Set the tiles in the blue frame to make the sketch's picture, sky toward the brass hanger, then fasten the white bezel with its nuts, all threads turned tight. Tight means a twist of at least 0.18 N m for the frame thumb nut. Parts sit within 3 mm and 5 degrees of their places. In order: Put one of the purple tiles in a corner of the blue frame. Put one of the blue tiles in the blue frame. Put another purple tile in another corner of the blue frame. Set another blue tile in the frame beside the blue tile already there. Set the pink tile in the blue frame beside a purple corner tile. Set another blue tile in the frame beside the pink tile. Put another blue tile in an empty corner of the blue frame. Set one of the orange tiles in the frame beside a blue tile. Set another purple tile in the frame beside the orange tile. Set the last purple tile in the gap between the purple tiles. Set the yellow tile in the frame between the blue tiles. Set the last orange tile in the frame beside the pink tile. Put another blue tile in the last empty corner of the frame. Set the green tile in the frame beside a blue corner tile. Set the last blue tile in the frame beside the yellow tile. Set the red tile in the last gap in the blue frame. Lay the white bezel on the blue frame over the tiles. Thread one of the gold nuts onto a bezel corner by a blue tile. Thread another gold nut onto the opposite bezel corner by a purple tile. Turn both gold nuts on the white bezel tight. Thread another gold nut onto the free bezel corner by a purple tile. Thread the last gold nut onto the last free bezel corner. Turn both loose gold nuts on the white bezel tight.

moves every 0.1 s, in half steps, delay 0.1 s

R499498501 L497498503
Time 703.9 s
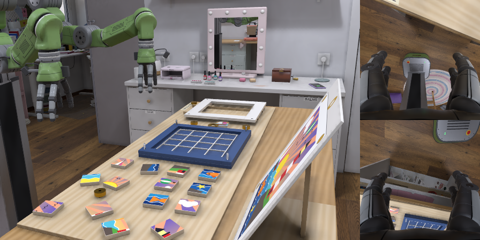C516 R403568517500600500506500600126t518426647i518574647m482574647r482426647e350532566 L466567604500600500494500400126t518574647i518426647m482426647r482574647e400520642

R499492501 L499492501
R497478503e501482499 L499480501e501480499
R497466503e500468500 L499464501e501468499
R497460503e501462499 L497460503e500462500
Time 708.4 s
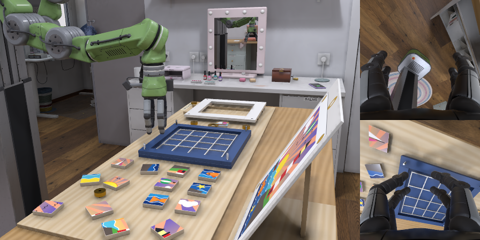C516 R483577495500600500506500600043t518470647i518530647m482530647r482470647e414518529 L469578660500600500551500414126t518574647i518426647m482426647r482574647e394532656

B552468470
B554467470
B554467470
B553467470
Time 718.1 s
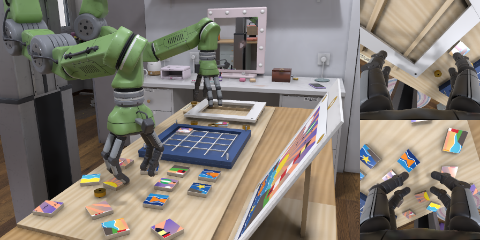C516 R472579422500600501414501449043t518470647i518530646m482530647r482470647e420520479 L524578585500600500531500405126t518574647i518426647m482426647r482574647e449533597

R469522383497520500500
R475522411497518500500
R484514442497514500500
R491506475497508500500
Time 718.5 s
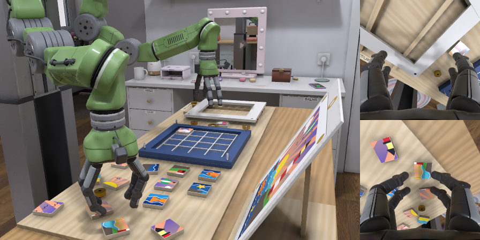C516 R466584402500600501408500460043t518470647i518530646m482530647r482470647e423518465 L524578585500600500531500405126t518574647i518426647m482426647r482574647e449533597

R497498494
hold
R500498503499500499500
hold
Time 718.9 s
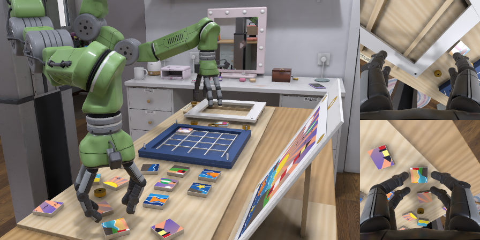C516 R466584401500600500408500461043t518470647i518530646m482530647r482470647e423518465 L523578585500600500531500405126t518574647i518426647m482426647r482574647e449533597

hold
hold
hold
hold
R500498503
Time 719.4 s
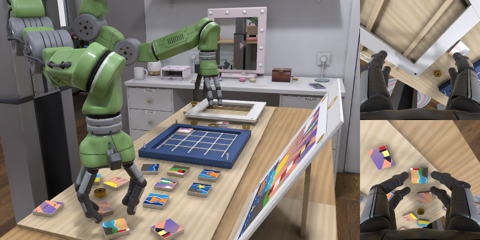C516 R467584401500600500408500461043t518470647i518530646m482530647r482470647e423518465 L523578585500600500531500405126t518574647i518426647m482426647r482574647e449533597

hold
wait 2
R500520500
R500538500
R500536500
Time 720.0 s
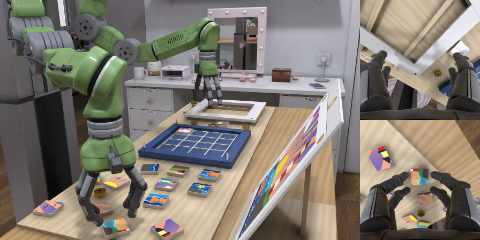C516 R467588401500600501408500461043t518470647i518530646m482530647r482470647e423519464 L523578585500600500531500405126t518574647i518426647m482426647r482574647e449533597

R500522500t500503500i500498500m500497500r500503500
R499512501t500506500i500495500m500495500r500505500
R499504504m500495500r500505500
Rt500501500i500496500m500499500r500505500
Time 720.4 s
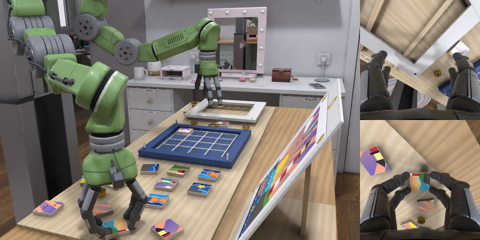C516 R467592401500600500408500461037t518474647i518527647m482527647r482473647e423521464 L524578585500600500531500405126t518574647i518426647m482426647r482574647e449533597

Rt500506498i500493498m500492498r500508498
Rt500507498i500492498m500490498r500508498
Rt500507498i500492498m500490498r500508498
Rt500505499i500492498m500492498r500508498
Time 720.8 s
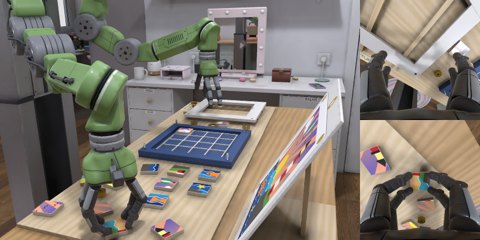C516 R467591401500600500408500461028t518479646i518524646m482523646r482476646e423521464 L523578585500600500531500405126t518574647i518426647m482426647r482574647e449533597

Rt500505499i500491498m500490497r500510497
R499496501i500490498m500489497r500511497
R499488501t500506498i500489497m500488496r500513496
R499472501t500507497i500487496m500486496r500514496
R500458506t500509497i500486495m500485495r500516495
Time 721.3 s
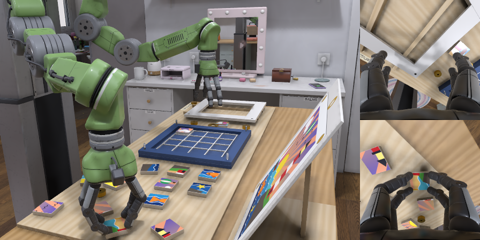C516 R467589401500600500408500461028t518479646i518523646m482523646r482476646e423520464 L524578585500600500531500405126t518574647i518426647m482426647r482574647e449533597

R506456520500494500500i500485495m500484495r500517495
R516462541500486500500t500510496i500483494m500483494r500518494
R532468573499480501500t500511496i500482494m500481493r500520493
R547470601499476501500t500512495i500481493m500480492r500521492
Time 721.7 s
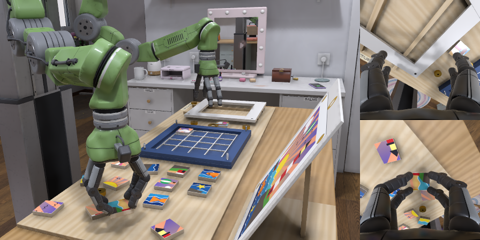C516 R471581409500600500412500453028t518479646i518523646m482523646r482476646e423519470 L523578585500600500531500405126t518574647i518426647m482426647r482574647e449533597

R557480619500474500500
R560492628503474500500m500480493
R560498628501474501500
R560500628501474501500
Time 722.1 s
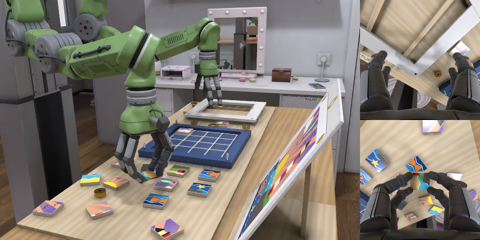C516 R483579435500600499422499437028t518479646i518523646m482523646r482476646e423521484 L524578585500600500531500405126t518574647i518426647m482426647r482574647e449533597

R560500628503472500500
R561500629503472500500
R560500631501474499500
R558498629501474499500
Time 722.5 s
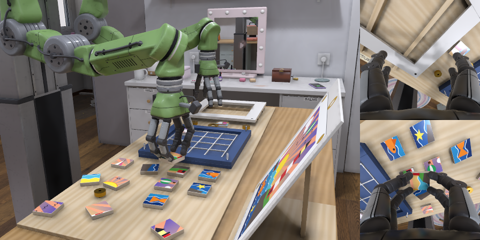C516 R496579461500600499436499423028t518479646i518523646m482523646r482476646e426522494 L524578585500600500531500405126t518574647i518426647m482426647r482574647e449533597

R560498628501474499500
R560502625503474500500
R557514622503474500500
R552524612501474499500
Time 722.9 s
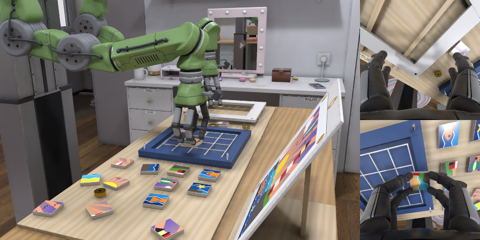C516 R508580488499600499452499412028t518479646i518523646m482523646r482476646e433522502 L524578585500600500531500405126t518574647i518426647m482426647r482574647e449533597

R539524586501478499500
R525516555501482499500t500513495i500480493m500479492r500522492
R510506527
hold
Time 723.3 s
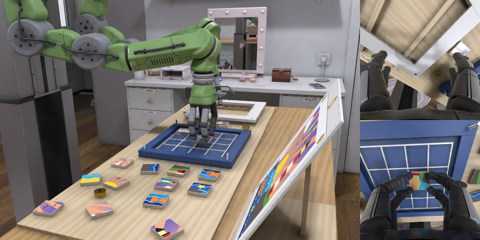C516 R515584501499600499463499407028t518479646i518523646m482523646r482476646e438522506 L524578585500600500531500405126t518574647i518426647m482426647r482574647e449533597

hold
hold
hold
hold
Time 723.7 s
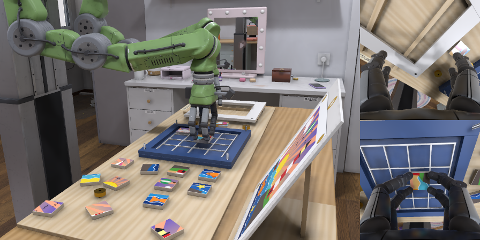C516 R515584501500600500463500407028t518479646i518523646m482523646r482476646e438523506 L524578585500600500531500405126t518574647i518426647m482426647r482574647e449533597

R499500499
R497500497
hold
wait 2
R499502499
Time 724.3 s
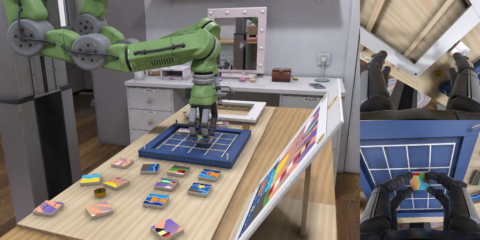C516 R515584501500600500463500407028t518479646i518523646m482523646r482476646e437523506 L524578585500600500531500405126t518574647i518426647m482426647r482574647e449533597

R499506499
R499512499
R497514500
R497514500
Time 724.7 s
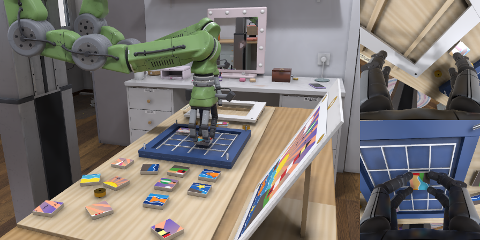C516 R515586501500600500463500407028t518479646i518523646m482523646r482476646e438524506 L524578585500600500531500405126t518574647i518426647m482426647r482574647e449533597

R497512500i500481493m500480492r500521492
R497508500t500508497i500486495m500485495r500516495
R497504500t500500499i500496499m500496499r500505499
Rt500494501i500503500m500503500r500497500
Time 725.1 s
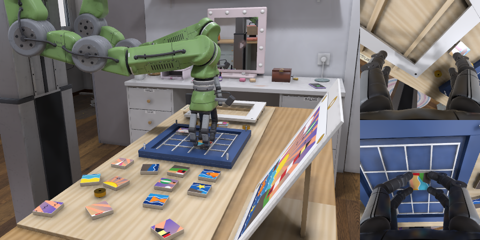C516 R515588501500600500463500407028t518479646i518523646m482523646r482476646e438524506 L524578585500600500531500405126t518574647i518426647m482426647r482574647e449533597

R497498500t500493501i500505500m500505500r500496500
R497486500i500506501r500495501
R497474497i500504501m500504501r500495501
R494468483500504500500t500497500i500503500m500503500r500496500
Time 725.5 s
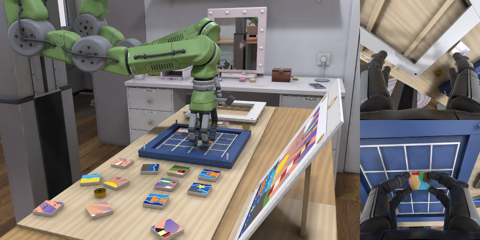C516 R515587501500600500463500407039t518473646i518528646m482527646r482473647e437523506 L524578585500600500531500405126t518574647i518426647m482426647r482574647e449533597

R488468461500508500500i500502500r500498500
R482470427500514500500
R475472397500516500500m500501500
R470482379500518500500
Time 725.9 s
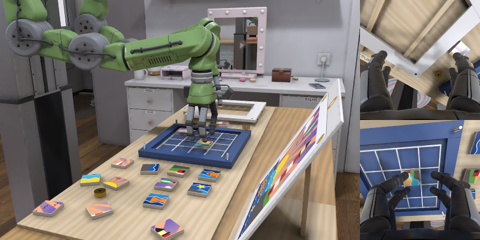C516 R512580490500600500456500410043t518470646i518530647m482529646r482470647e435522501 L524578585500600499531500405126t518574647i518426647m482426647r482574647e449533597

R469492372500518500500
R469498372500518500500
R469500372499518501500
R469500372497518500500
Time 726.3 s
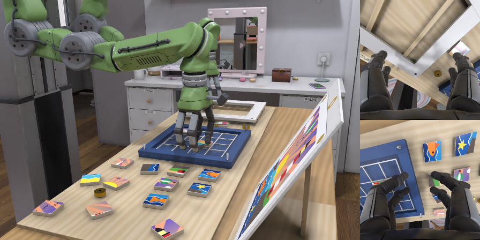C516 R506579463500600501445501417043t518470646i518530647m482530646r482470647e435520490 L524578585500600500531500405126t518574647i518426647m482426647r482574647e449533597

R469498372497518500500
R469498372497518500500
R467498370497518500500
R467498373500516500500
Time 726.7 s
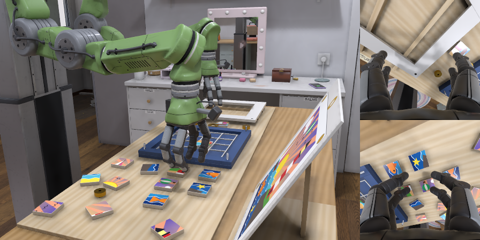C516 R500579435500600500434500425043t518470646i518530647m482530646r482470647e437517477 L524578585500600500531500405126t518574647i518426647m482426647r482574647e449533597

R469500375499516499500
R472512377497518500500
R473522387497518500500
R479520415499514499500
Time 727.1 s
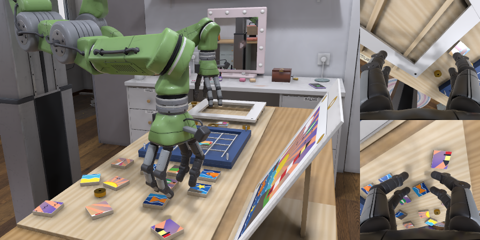C516 R494581409499600501425500434043t518470646i518530647m482530646r482470647e440510460 L524578585500600500531500405126t518574647i518426647m482426647r482574647e449533597

R487512448497512497500
R494506477
hold
hold
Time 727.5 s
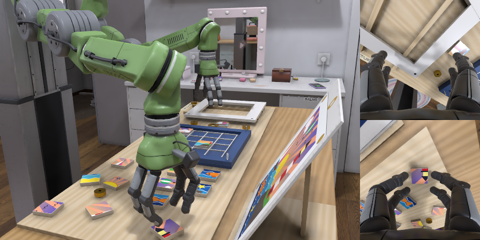C516 R491584398500600501421500439043t518470646i518530647m482530646r482470647e440508455 L524578585500600500531500405126t518574647i518426647m482426647r482574647e449533597

hold
hold
hold
hold
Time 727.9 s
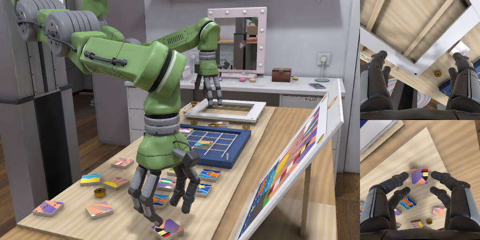C516 R491584398500600500421500439043t518470646i518530647m482530646r482470647e440508456 L524578585500600500531500405126t518574647i518426647m482426647r482574647e449533597

R499496504
hold
hold
hold
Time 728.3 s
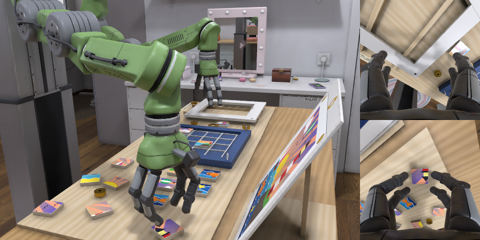C516 R492584399500600500421500439043t518470646i518530647m482530646r482470647e440508456 L524578585500600500531500405126t518574647i518426647m482426647r482574647e449533597

R497520503
R497540503
R497538506
R499522501t500502500i500497500m500498500r500503500
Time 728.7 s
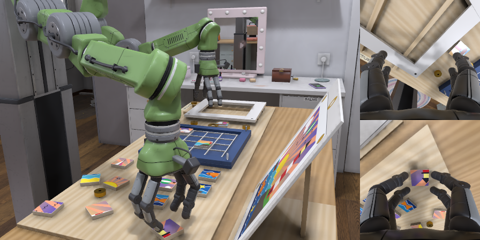C516 R491589399500600500421500439043t518470646i518530647m482530646r482470647e441509455 L524578585500600500531500405126t518574647i518426647m482426647r482574647e449533597

R497512503t500505500i500495500m500495500r500506500
hold
Rt500505500i500495500m500496500r500502500
Rt500504499i500493498m500493499r500508498
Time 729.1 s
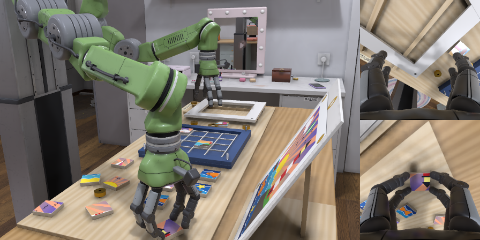C516 R491592399500600500421500439037t518474647i518527647m482527647r482473647e441509455 L524578585500600500531500405126t518574647i518426647m482426647r482574647e449533597

Rt500505499i500491498m500492498r500510497
Rt500506498i500490497m500491497r500511497
Rt500505499i500492498m500492498r500510498
Rt500504499i500491498m500491498r500511498
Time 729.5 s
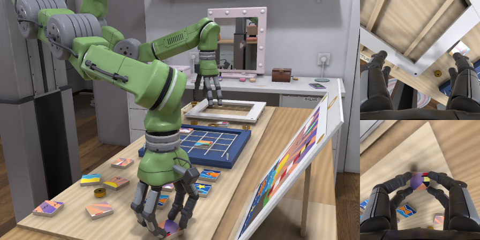C516 R491591399501600500421500439028t518479646i518523646m482523646r482476646e441509455 L523578585500600500531500405126t518574647i518426647m482426647r482574647e449533597

R499496504t500505499i500489497m500489497r500513497
R499488504t500506498i500488496m500488496r500514496
R499472501t500507498i500486496m500487496r500515495
R499458504t500508497i500485495m500486495r500517494
R503456523500508500500t500509497i500484495m500484495r500518494
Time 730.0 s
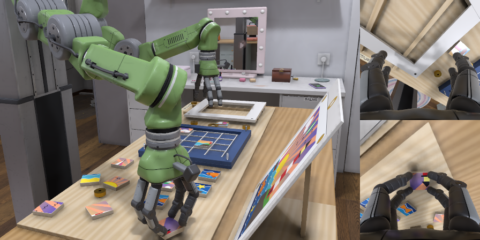C516 R492588399501600500421500439028t518479646i518523646m482523646r482476647e440509456 L524578585500600500531500405126t518574647i518426647m482426647r482574647e449533597

R512462545501516501500t500510496i500483494m500483494r500520493
R525466577501522501500t500511496i500481493m500482493r500521492
R538470607500528500500t500512496i500480493m500480493r500522492
R546480628500530500500t500513495i500479492m500479492r500523491
